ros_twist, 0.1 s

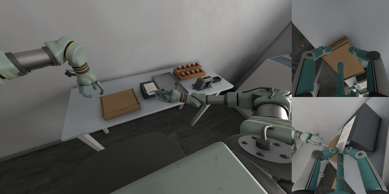R 500 -260 73, 63 77 -9, -6 -7 -100, 7, tips 0 -13 147, 9 5 147, -10 5 147. L 563 103 155, 7 0 -100, 100 1 7, 50, tips 0 33 147, 29 -16 147, -29 -16 147. Base. Head -20 48. Camera 100 -29 547, 62 -23 -75, -35 -94 0

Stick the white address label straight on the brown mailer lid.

right_twist: {linear: {x: 0.015, y: 0.002, z: -0.004}, angular: {x: 0.00, y: 0.00, z: 0.00}}
right_gripper: {position: 0.000}
right_thumb: {thumb_x: 0.000, thumb_y: 0.010, thumb_z: -0.001}
right_index: {index_x: -0.015, index_y: -0.009, index_z: -0.002}
right_middle: {middle_x: 0.000, middle_y: 0.000, middle_z: 0.000}
left_twist: {linear: {x: 0.000, y: 0.000, z: 0.000}, angular: {x: 0.00, y: 0.00, z: 0.00}}
left_gripper: {position: 0.051}
left_thumb: {thumb_x: 0.000, thumb_y: 0.000, thumb_z: 0.000}
left_index: {index_x: 0.000, index_y: 0.000, index_z: 0.000}
left_middle: {middle_x: 0.000, middle_y: 0.000, middle_z: 0.000}
cmd_vel: {linear: {x: 0.000, y: 0.000}, angular: {z: 0.00}}
head: {pan: 0.00, tilt: 0.00}
